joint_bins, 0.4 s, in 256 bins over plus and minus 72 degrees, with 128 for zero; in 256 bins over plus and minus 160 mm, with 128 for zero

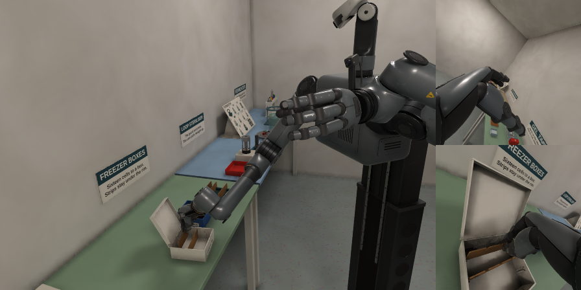R joints 35 12 -45 57 -8 -90 118, 633 -191 73, 12 -8 -99, 31 -94 12, 0, tips 16 40 123, 24 51 125, 6 45 64, -14 43 56. L joints -33 75 64 141 -142 58 -50, 484 350 634, 94 -31 -17, -34 -91 -24, 96, tips 17 13 122, 29 -106 123, 6 -107 125, -18 -107 121. Torso joints 780. Camera 711 795 757, -21 -92 -33, -97 25 -7

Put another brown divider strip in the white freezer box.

129 126 127 122 128 132 129 0 128 128 128 128 128 128 128 128 128 128 128 128 128 128 128 128 128 128 128 255 128 128 128 128 128 128 128 128 128 128 128 128 128
